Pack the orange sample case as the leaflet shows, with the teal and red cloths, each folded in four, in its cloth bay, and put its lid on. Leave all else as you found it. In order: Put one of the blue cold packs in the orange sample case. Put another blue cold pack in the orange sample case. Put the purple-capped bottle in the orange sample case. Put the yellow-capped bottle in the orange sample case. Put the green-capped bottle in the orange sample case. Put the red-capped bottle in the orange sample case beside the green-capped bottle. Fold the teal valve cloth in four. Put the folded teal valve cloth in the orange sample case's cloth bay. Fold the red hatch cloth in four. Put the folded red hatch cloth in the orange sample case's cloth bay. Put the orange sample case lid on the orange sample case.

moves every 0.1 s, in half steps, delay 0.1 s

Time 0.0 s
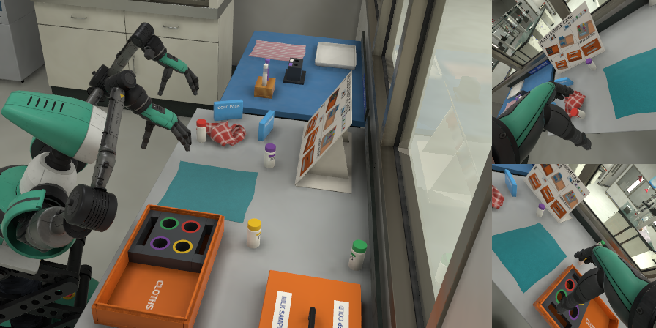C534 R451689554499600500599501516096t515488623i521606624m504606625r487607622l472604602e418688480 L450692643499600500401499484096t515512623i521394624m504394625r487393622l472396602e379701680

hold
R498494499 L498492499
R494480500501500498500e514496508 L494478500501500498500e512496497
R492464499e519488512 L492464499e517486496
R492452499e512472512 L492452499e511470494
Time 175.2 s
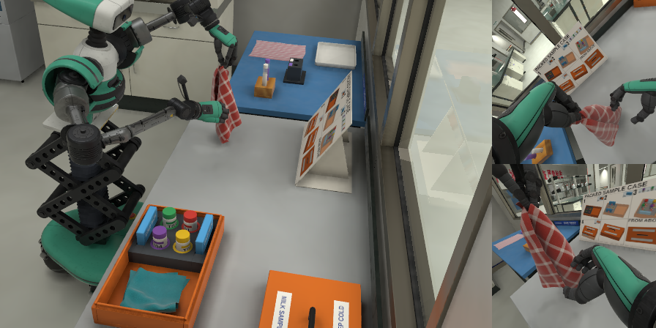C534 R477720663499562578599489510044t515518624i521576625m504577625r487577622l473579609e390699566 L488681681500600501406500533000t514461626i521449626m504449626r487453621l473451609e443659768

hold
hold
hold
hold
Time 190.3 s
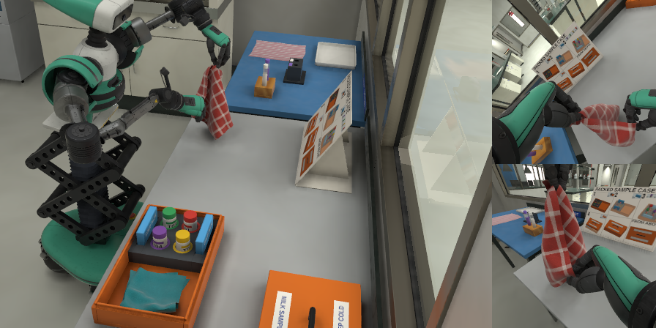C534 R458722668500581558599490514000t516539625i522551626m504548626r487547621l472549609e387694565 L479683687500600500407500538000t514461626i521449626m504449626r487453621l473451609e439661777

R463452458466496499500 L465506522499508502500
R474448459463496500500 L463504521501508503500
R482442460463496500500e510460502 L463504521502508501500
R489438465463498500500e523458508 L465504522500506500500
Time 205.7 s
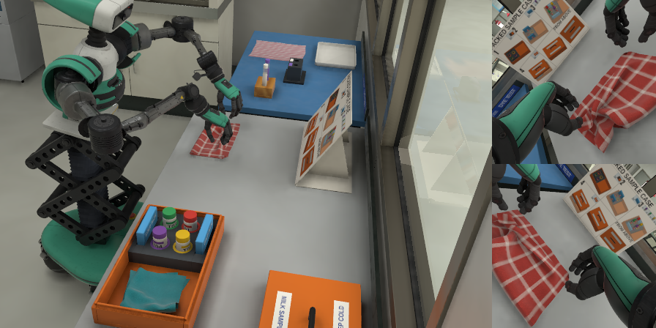C534 R483735644500600500598500519020t515529624i521564625m504564625r487565622l473567610e404693574 L491736695500600500412500548021t515471624i521436625m504435625r487435622l473433609e439685787

L500492500
hold
hold
L494502498499494493500t500502500i500498500m500498500r500498500l500498500
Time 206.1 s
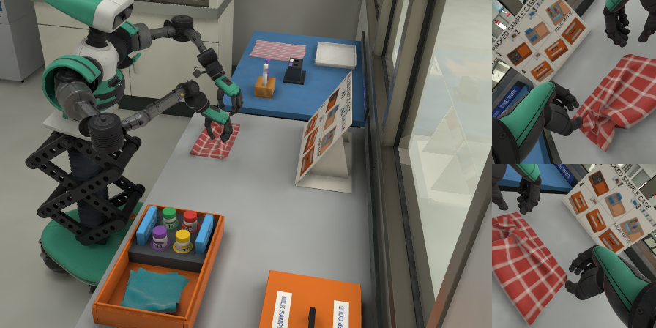C534 R483734644500600500598500519020t515529624i521564625m504564625r487565622l473567610e405693574 L491735695500600500412500548021t515471624i521436625m504435625r487435622l473433609e439685787

L490506498497486488500t500507500i500492500m500493500r500492500l500492500
L486510498494478482500t500508500i500491500m500492500r500491500l500491500e497504503
L484512496494474478500e501506498
L482512492494474474500t500503500m500497500
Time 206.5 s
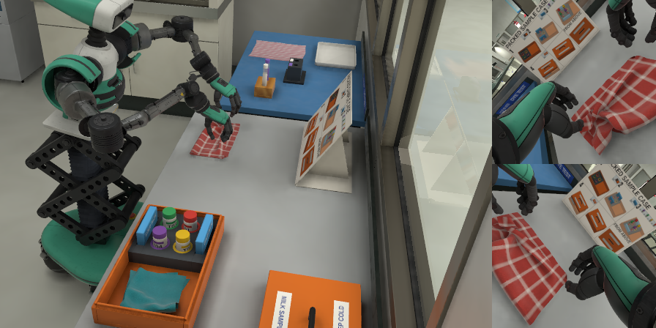C534 R483734644500600500598500519020t515529624i521564625m504564625r487565622l473567610e405693574 L489737694513599498407513535036t515478624i521427625m504428625r487426622l473425609e438686787

L481514494494474474500
L483512495491474475500
L483512493493474475500
L485516494494478478500
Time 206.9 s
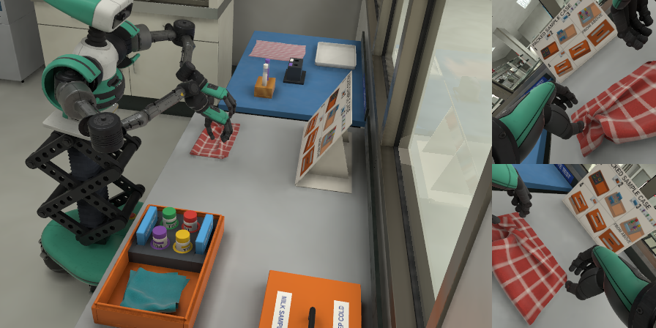C534 R483734644500600500598500519020t515529624i521564625m504564625r487565622l473567610e405693574 L486739693532595497407532515038t515479624i521427625m504427625r487426622l473424609e441691783

L489520495494482482500
L496528498496488490500e511516485
L502534501
L515526506
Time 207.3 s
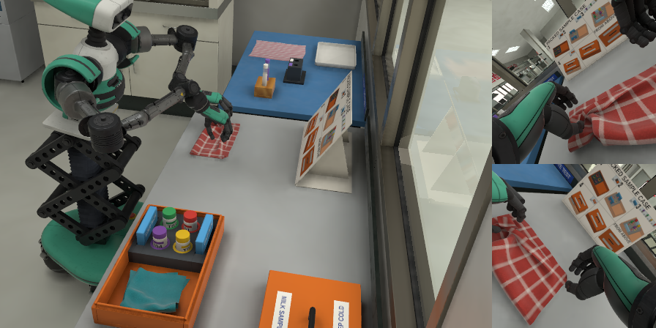C534 R483735644500600500598500519020t515529624i521564625m504564625r487565622l473567610e405693574 L485745692540591497409541506038t515479624i521427625m504427625r487426622l473424609e443696780

L524512510
L529506514
L531502515
L532500516
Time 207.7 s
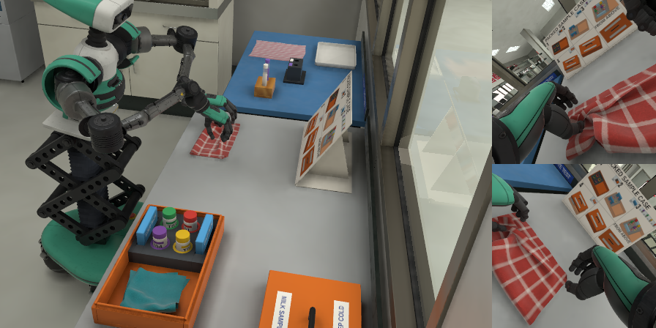C534 R483734644500600500598500519020t515529624i521564625m504564625r487565622l473567610e405693574 L491747695540592497409540506038t515479624i521427625m504427625r487426622l473424609e441696782

L532500516
L532500516
L532498516
L534498517e498490506
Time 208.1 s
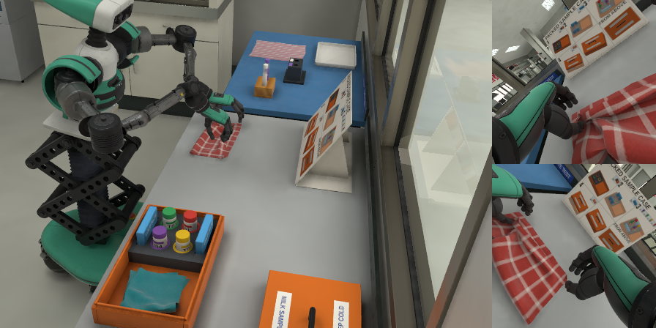C534 R483734644500600500598500519020t515529624i521564625m504564625r487565622l473567610e405693574 L498747698540592497409540506038t515479624i521427625m504427625r487426622l473424609e440695784

L534498517
L534498517
L534496517
L528482512
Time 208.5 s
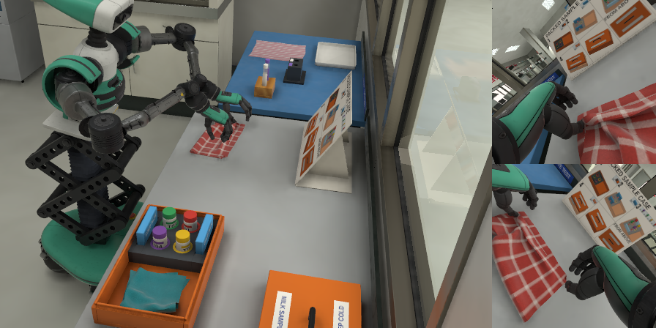C534 R483734644500600500598500519020t515529624i521564625m504564625r487565622l473567610e405693574 L505747701540592497409540506038t515479624i521427625m504427625r487426622l473424609e440694785

L518468508
L508458501501504503500
L501456498503508508500
L493468497504514517500e495470507
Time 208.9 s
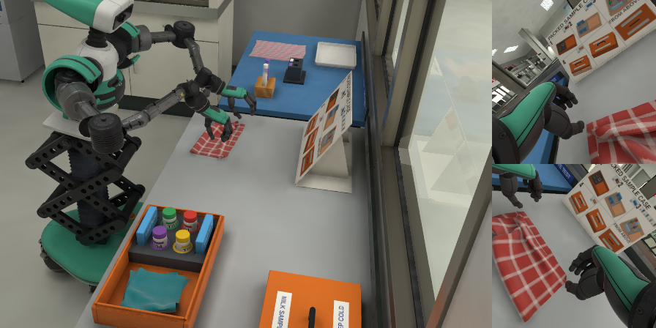C534 R483734644500600500598500519020t515529624i521564625m504564625r487565622l473567610e405693574 L508740702539592497408539508038t515479624i521427625m504427625r487426622l473424609e439692786

L484480496505518524500
L480486496506522526500
L479488493508524527500
L481488494507524529500
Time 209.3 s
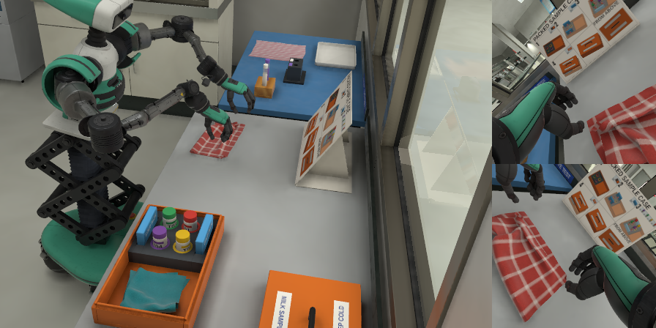C534 R483734644500600500598500519020t515529624i521564625m504564625r487565622l473567610e405693574 L505737701522598497405522523038t515479624i521427625m504427625r487426622l473424609e438686787

L481488494505524528500
L483490495505520524500
L485490494504516517500
L491496496502508510500
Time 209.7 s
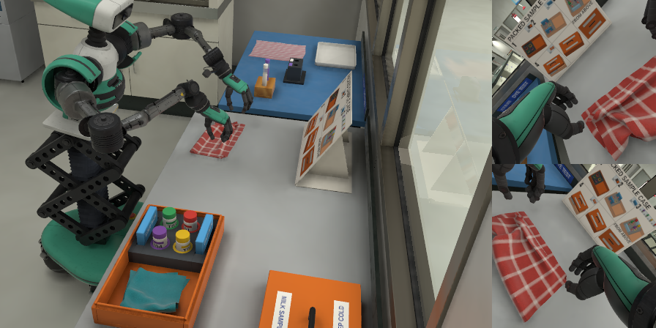C534 R483734644500600500598500519020t515529624i521564625m504564625r487565622l473567610e405693574 L500734700502600500408502540038t515479624i521427625m504427625r487426622l473424609e438683787

L498498499500502504500
hold
hold
hold
R498500506500496500500t500494500i500506500m500506500r500506500l500506500 L497500497500506500500
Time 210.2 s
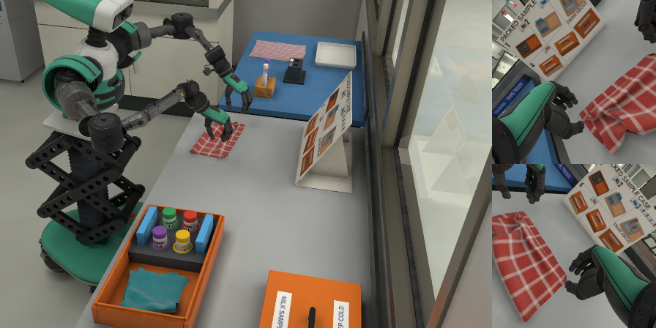C534 R483734644500600500598500519020t515529624i521564625m504564625r487565622l473567610e405693574 L499734700500600500409500540038t515479624i521427625m504427625r487426622l473424609e439683787

R493500512498490499500t500491500i500509500m500509500r500509500l500509500 L497502492500512500500
R487502525498480499500 L495502485500520500500
R483504536498472499500 L496502479500528500500e505496493
R480504542500468500500e507498505 L494502474500532500500
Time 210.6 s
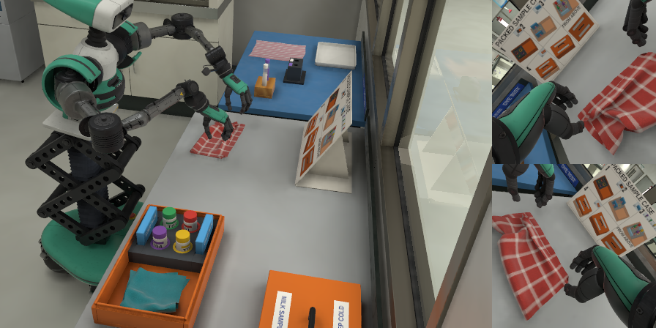C534 R482735647500600499596500527036t515522624i521572625m504572625r487573622l473575610e405693574 L499735698500600500412500548038t515479624i521427625m504427625r487426622l473424609e439683786

R479504543501466498500 L494502474499536502500
R479504545499464497500 L493502471497536501500
R479506545498464499500 L492506473497536501500
R479504545498464499500 L494504474500536500500
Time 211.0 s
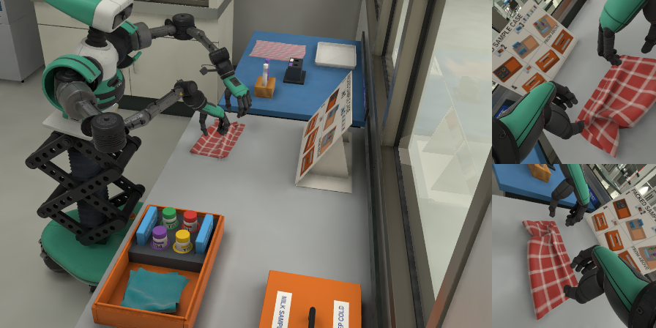C534 R477736658502600498585499553038t515520624i521573625m504573625r487574622l473576610e407694576 L497736691499600500430499571038t515479624i521427625m504427625r487426622l473424609e441684784

R479504545500464500500 L495502472500536500500
R479504543500464500500 L493504471499536502500
R480506542498466499500 L493504471499536502500
R484506539498466499500 L494502474498536499500
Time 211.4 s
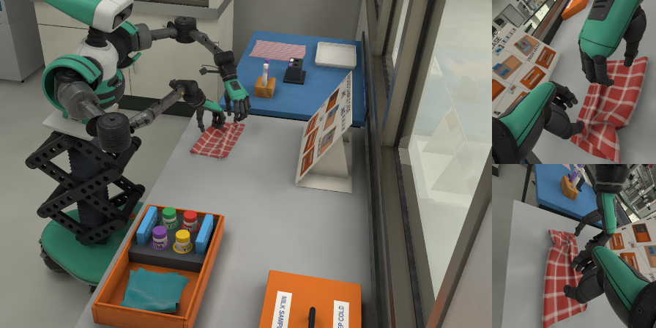C534 R473737666502600498570500571038t515520624i521573625m504573625r487574622l473576610e410695578 L496736686498600500449499586038t515479624i521427625m504427625r487426622l473424609e443685780

R490506535500464500500e517500516 L492504473498536499500
R497504527500464500500 L492504473499536502500
R500506520500466500500 L493504471499538502500e517508466
R502506516502468501500 L494504474500538500500
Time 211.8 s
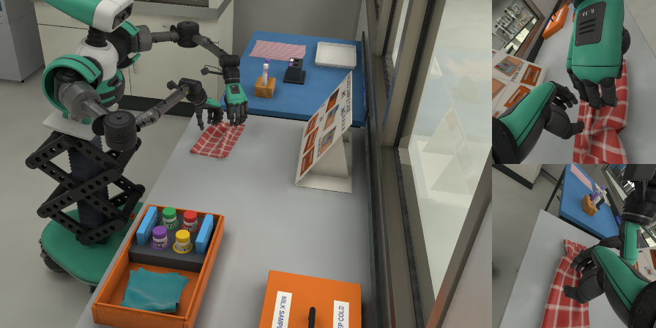C534 R471738673504600498549500587038t515520624i521573625m504573625r487574622l473576610e414695582 L494737680497600500473499596038t515479624i521427625m504427625r487426622l473424609e446688775

R503506514502470501500 L495506476500536500500
R502502510500476500500 L494506478500536500500
R501502507500486500500 L495504481500536500500
R500500504500494500500 L494506482500534500500
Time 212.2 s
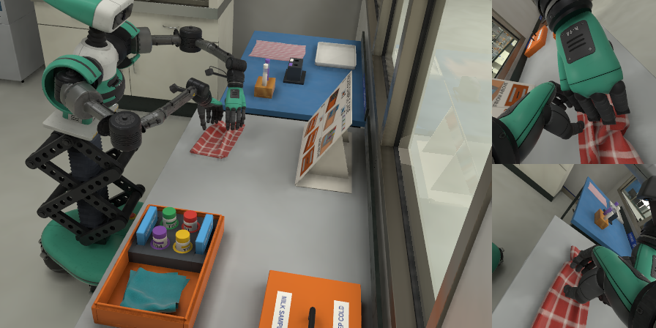C534 R472739676503600499528500596038t515520624i521573625m504573625r487574622l473576610e417698585 L493739674497600500504500600038t515479624i521427625m504427625r487426622l473424609e450691765

L495506485500532500500
L496504490500524500500
L499502493500514500500
L499500497500506500500
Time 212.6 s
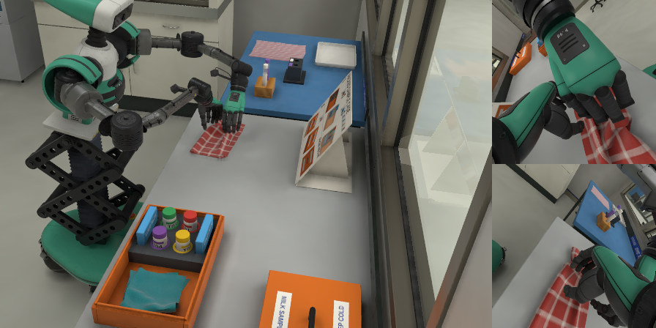C534 R472739677503600499527500596038t515520624i521573625m504573625r487574622l473576610e417698586 L492740672497600501524500597038t515479624i521427625m504427625r487426622l473424609e451693759

L498500499
hold
hold
hold
R500510500 L500510500
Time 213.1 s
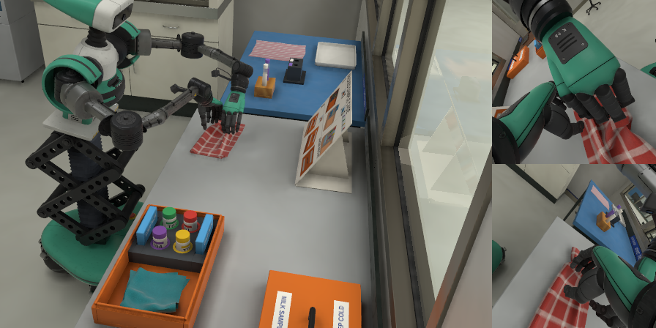C534 R472739677503600499527500596038t515520624i521573625m504573625r487574622l473576610e417698586 L492740671497600501526500596038t515479624i521427625m504427625r487426622l473424609e451693758

R500524500 L500522500
R500536500 L500534500e501508498
R500540500 L500540500
R498534499 L500534500
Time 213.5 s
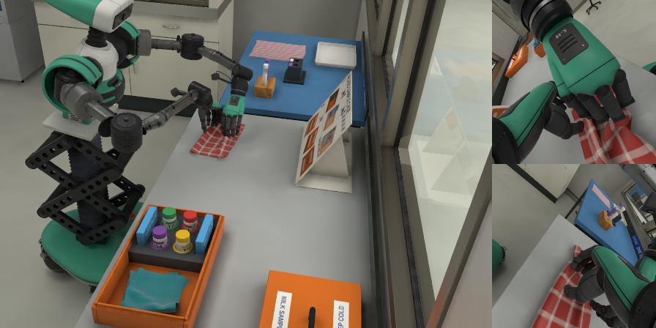C534 R472745677503600499527500596038t515520624i521573625m504573625r487574622l473576610e417701586 L492745671497600501526500596038t515479624i521427625m504427625r487426622l473424609e451695758

R500522500 L500522500
R500510500 L500508500
hold
hold
